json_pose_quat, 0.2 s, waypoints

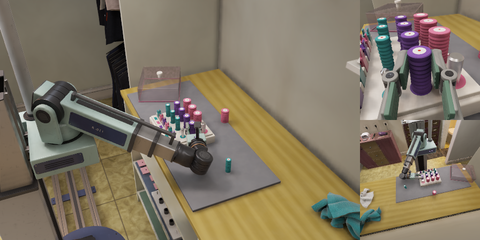R 549 -85 962, 26 96 0, 96 -26 0, 27. Base. Camera 67 -1230 1854, 29 77 -57, 93 -37 -3
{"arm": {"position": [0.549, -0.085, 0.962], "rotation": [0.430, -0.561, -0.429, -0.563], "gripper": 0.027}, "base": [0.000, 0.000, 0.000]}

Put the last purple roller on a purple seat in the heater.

{"arm": {"position": [0.549, -0.084, 0.960], "rotation": [0.432, -0.559, -0.432, -0.561], "gripper": 0.037}}
